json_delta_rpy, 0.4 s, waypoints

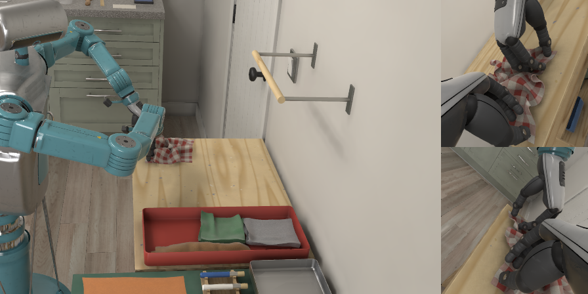R 480 105 16, 1 0 -100, 11 99 0, 16, tips 15 31 125, 21 61 126, 4 62 125. L 466 223 15, 0 0 -100, -88 47 0, 19, tips 15 -29 125, 21 -63 125, 4 -63 125. Base. Camera 376 -1736 1019, 16 87 -46, 99 -15 8

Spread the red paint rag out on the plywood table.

{"right": {"position": {"x": 0.5, "y": -0.7, "z": -3.2}, "rotation": {"roll": -0.1, "pitch": 0.1, "yaw": 0.0}, "grip": 0.00, "thumb": {"thumb_x": -0.1, "thumb_y": 9.1, "thumb_z": -0.8}, "index": {"index_x": 0.0, "index_y": -9.6, "index_z": -0.8}, "middle": {"middle_x": 0.0, "middle_y": -7.5, "middle_z": 0.1}}, "left": {"position": {"x": 0.2, "y": 0.4, "z": -3.0}, "grip": 0.06, "thumb": {"thumb_x": -0.1, "thumb_y": -7.7, "thumb_z": 0.1}, "index": {"index_x": 0.0, "index_y": 7.6, "index_z": 0.1}, "middle": {"middle_x": 0.0, "middle_y": 7.5, "middle_z": 0.1}}, "base": {"forward": 0.2, "left": -0.2, "turn_left": 0.0}}
